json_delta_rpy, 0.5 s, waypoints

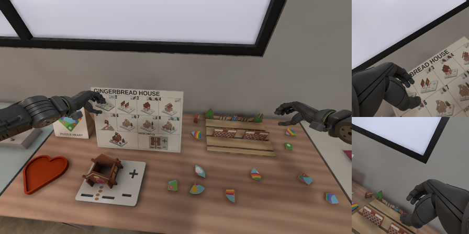R 543 -339 301, 30 36 -88, 94 4 33, 30, tips 12 18 104, 18 60 105, 4 60 105, -11 61 102, -23 62 92. L 543 340 301, 38 -25 -89, -92 3 -40, 29, tips 13 -18 104, 18 -60 105, 4 -60 105, -11 -60 102, -23 -62 92. Base. Camera 133 7 701, 69 6 -72, 9 -100 0

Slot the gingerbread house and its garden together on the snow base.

{"right": {"position": {"x": -0.4, "y": -2.9, "z": -0.9}, "thumb": {"thumb_x": 0.0, "thumb_y": 0.1, "thumb_z": 0.0}, "index": {"index_x": 0.0, "index_y": 0.1, "index_z": 0.0}, "middle": {"middle_x": 0.0, "middle_y": 0.1, "middle_z": 0.0}, "ring": {"ring_x": 0.0, "ring_y": -0.2, "ring_z": 0.0}, "little": {"little_x": 0.0, "little_y": 0.2, "little_z": 0.0}}, "left": {"position": {"x": -0.4, "y": -2.4, "z": 0.9}, "rotation": {"roll": 0.1, "pitch": 0.0, "yaw": 0.0}, "thumb": {"thumb_x": 0.1, "thumb_y": 0.1, "thumb_z": 0.0}, "index": {"index_x": 0.0, "index_y": -0.8, "index_z": -0.2}, "middle": {"middle_x": 0.0, "middle_y": 0.3, "middle_z": -0.3}, "ring": {"ring_x": 0.0, "ring_y": -0.1, "ring_z": 0.0}, "little": {"little_x": 0.0, "little_y": -0.2, "little_z": 0.0}}, "base": {"forward": 53.9, "left": -106.4, "turn_left": 0.0}}
